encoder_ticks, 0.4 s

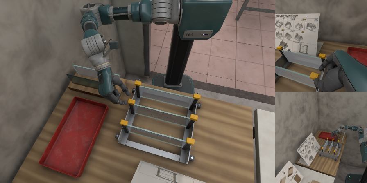R joints 142 96 -126 116 -82 54 -133, 484 -301 172, 15 63 -77, 98 -22 0, 13, tips 15 27 125, 15 66 125, 6 44 74, -10 40 66, -22 39 60. Torso joints 592. Camera 766 -203 731, -48 -8 -87, -6 100 -6
3661,3136,614,3364,1118,2660,539,13,15,27,125,15,66,125,6,44,74,-10,40,66,-22,39,60,592

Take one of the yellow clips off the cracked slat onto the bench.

3630,3126,593,3389,1085,2607,570,10,15,31,125,15,64,125,6,43,74,-10,40,66,-21,39,60,592
